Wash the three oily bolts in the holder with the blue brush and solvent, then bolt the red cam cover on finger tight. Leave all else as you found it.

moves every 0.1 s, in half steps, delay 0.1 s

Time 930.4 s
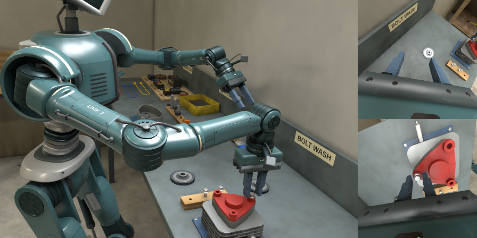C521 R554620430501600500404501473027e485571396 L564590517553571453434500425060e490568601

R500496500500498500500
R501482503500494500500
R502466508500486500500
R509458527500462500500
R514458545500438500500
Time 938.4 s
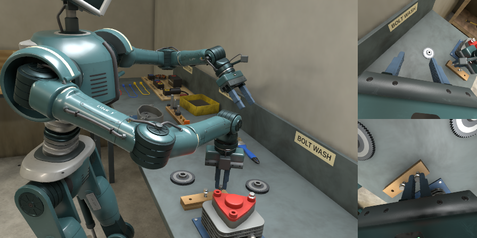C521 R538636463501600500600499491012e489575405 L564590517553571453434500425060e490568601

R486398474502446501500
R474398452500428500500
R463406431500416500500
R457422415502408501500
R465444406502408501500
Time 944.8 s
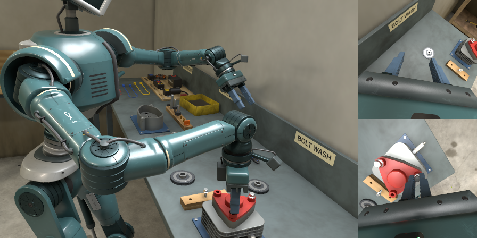C521 R539620413507600497481499402012e470572376 L564590517553571453434500425060e490568601

R496504500507596500500
R496504500507598500500
R496504500507598500500
R497504501506596499500
R497504501507596497500
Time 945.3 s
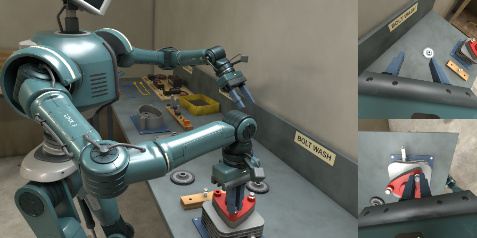C521 R539620413507600497417504444012e470575377 L564590517553571453434500425060e490568601

R497504501507596497500
R497504501507596497500
R497504501506596499500
R497504501506576499500
R498504499503540499500
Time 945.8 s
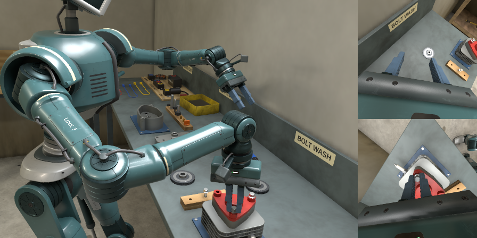C521 R539620413507600497407508535012e470578378 L564590517553571453434500425060e490568601

hold
hold
R500500500500500500500
hold
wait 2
R500502500497450501512
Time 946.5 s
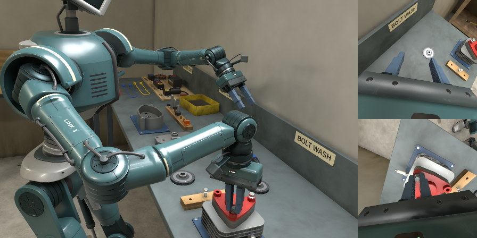C521 R539620413507600497415507552012e470579379 L564590517553571453434500425060e490568601

R498502499494402501500
R498502499494380501500
R500502500493378503500
R500498500492378502500
R500500500492380502500
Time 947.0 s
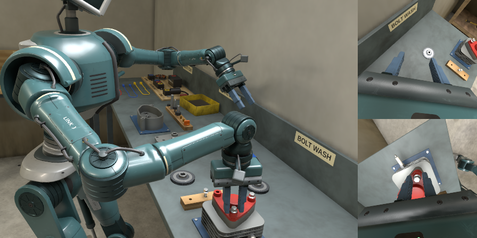C521 R539620412507600498401507488024e469576377 L564590517553571453434500425060e490568601

R500498500494380501500
R500500500494380501500
R500498500493380503500
R500500500492378502500
R502500501493378503500
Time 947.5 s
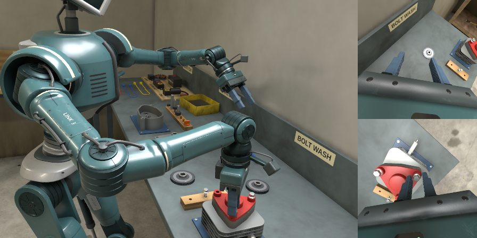C521 R539620412507600498464500407024e469572376 L564590517553571453434500425060e490568601

R500500500493378503500
R500498500494380501500
R500498500494378501500
R500498500492378502500
R500500500492380502500
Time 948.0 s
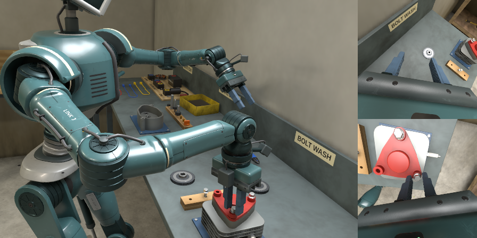C521 R539620413507600498566494426024e470569375 L564590517553571453434500425060e490568601

R500500500493380503500
R501500498493380503500
R500500500493378503500
R500500500494378501500
R500498500494380501500
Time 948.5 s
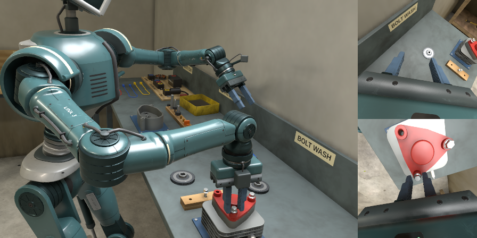C521 R539620412507600497593495535024e470567375 L564590517553571453434500425060e490568601

R500498500492380502500
R500500500492378502500
R499500502493386503500
R500498500496428502500
R500500500498472499500
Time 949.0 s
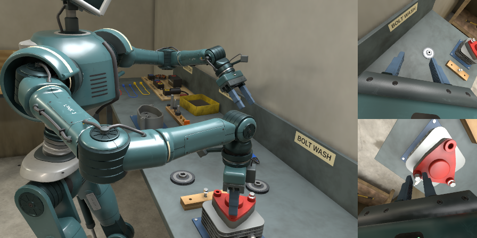C521 R539619412507600498514501599024e470565374 L564590517553571453434500425060e490568601

hold
R500500500500500500500
hold
hold
R500500500500500500476
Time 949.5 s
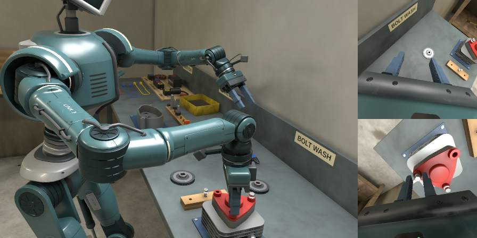C521 R539619413507600498502502600024e470565374 L564590517553571453434500425060e490568601

hold
hold
hold
R500500500500508500500
R500500500503550499500
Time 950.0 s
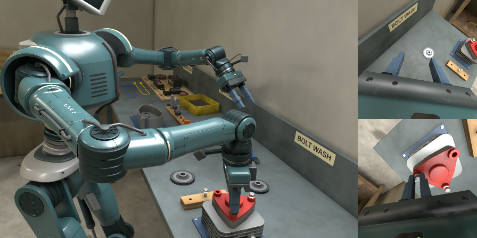C521 R539619413507600498502502600012e470565374 L564590517553571453434500425060e490568601

R500500500506594499500
R501502498507618497500
R501500498507620497500
R499502497508620498500e498502499
R499502497508622498500
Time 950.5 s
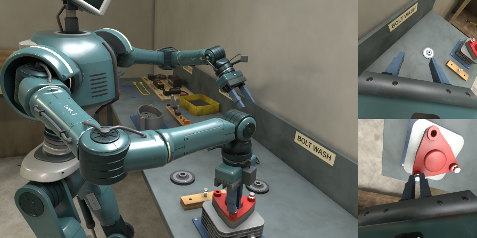C521 R539619413507600497570497571012e470566375 L563590517553571453434500425060e490568601

R499502497507622497500
R499502497507624497500
R499502497507622497500
R499502497507616497500
R498502496506588499500
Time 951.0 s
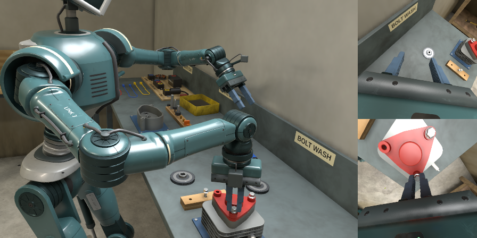C521 R539619413507600497595493469012e470568375 L564590517553571453434500425060e490568601

R497502498504562498500
R497502498503544499500
R497502498502540501500
R497502498502540501500
R497502498503546499500
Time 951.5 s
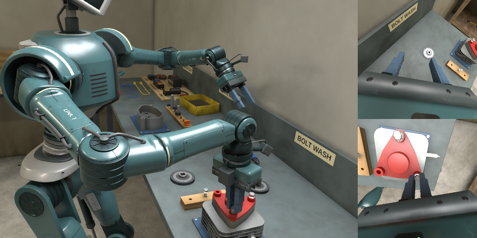C521 R539619413507600498562494422012e470569375 L564590517553571453434500425060e490568601

R497502498503572499500
R497502498506602499500
R497502498507618500500
R497502498507622500500
R497502498507620500500
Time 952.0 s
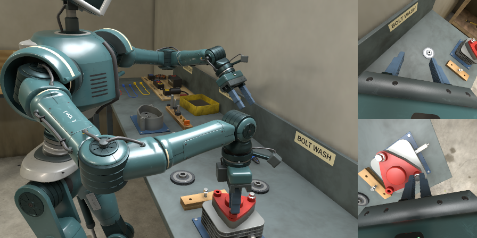C521 R539619413507600498493498400012e470571376 L564590517553571453434500425060e490568601

R497502498506620499500
R498502499507622497500
R498502499508622498500
R498502499508622498500
R498502499508622498500
